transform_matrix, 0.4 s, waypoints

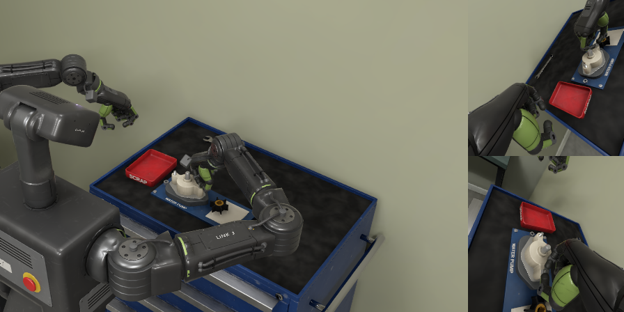R 513 -47 1017, -1 0 -100, 49 87 0, 1, tips 18 34 106, 19 58 108, 7 43 66, -10 40 58, -21 40 53. L 495 228 1103, -1 -1 -100, -84 53 0, 11, tips 18 -29 106, 18 -65 108, 7 -44 74, -10 -40 66, -21 -39 59. Base. Camera -595 -804 2111, 69 41 -59, 55 -84 6
right matrix: -0.870 0.494 -0.006 0.513 0.494 0.870 0.001 -0.047 0.005 -0.002 -1.000 1.017; gripper: 0.001; thumb: 0.018 0.034 0.106; index: 0.019 0.058 0.108; middle: 0.007 0.043 0.066; ring: -0.010 0.040 0.058; little: -0.021 0.040 0.053
left matrix: -0.535 -0.845 -0.007 0.495 -0.845 0.535 -0.006 0.228 0.009 0.002 -1.000 1.103; gripper: 0.011; thumb: 0.018 -0.029 0.106; index: 0.018 -0.065 0.108; middle: 0.007 -0.044 0.074; ring: -0.010 -0.040 0.066; little: -0.021 -0.039 0.059
base: 0.000 0.000 0.000

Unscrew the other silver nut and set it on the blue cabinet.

right matrix: -0.870 0.494 -0.011 0.512 0.494 0.870 -0.008 -0.046 0.006 -0.012 -1.000 1.016; gripper: 0.008; thumb: 0.018 0.031 0.106; index: 0.017 0.064 0.108; middle: 0.006 0.044 0.067; ring: -0.010 0.039 0.060; little: -0.021 0.039 0.054
left thumb: 0.017 -0.029 0.106; middle: 0.007 -0.044 0.075; ring: -0.010 -0.041 0.065
